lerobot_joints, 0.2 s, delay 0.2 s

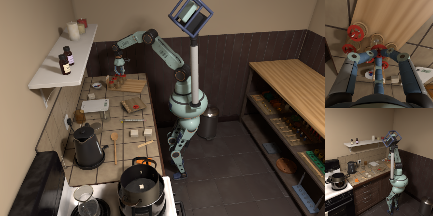R joints 31 37 77 3 62 -105, 507 -298 1044, 0 0 -100, 28 96 0, 9, tips 0 -12 146, 12 6 146, -10 5 146. Torso joints 315. Base. Camera 329 1704 2034, -8 -81 -57, -99 11 -2
{"j1.pos": 30.7, "j2.pos": 36.6, "j3.pos": 77.3, "j4.pos": 2.8, "j5.pos": 62.0, "j6.pos": -105.5, "grip.pos": 6, "thumb_x.pos": 0.0, "thumb_y.pos": -12.2, "thumb_z.pos": 145.5, "index_x.pos": 11.8, "index_y.pos": 6.4, "index_z.pos": 146.2, "middle_x.pos": -10.2, "middle_y.pos": 5.4, "middle_z.pos": 146.1, "t1.pos": 315.3, "forward.pos": 0.0, "left.pos": 0.0, "turn_left.pos": 0.0}

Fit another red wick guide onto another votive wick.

{"j1.pos": 31.0, "j2.pos": 37.4, "j3.pos": 76.0, "j4.pos": 2.7, "j5.pos": 62.2, "j6.pos": -105.8, "grip.pos": 0, "thumb_x.pos": 0.0, "thumb_y.pos": -3.6, "thumb_z.pos": 141.3, "index_x.pos": -2.0, "index_y.pos": -1.4, "index_z.pos": 138.4, "middle_x.pos": 3.3, "middle_y.pos": -0.4, "middle_z.pos": 138.5, "t1.pos": 315.3, "forward.pos": 0.1, "left.pos": -0.1, "turn_left.pos": 0.0}
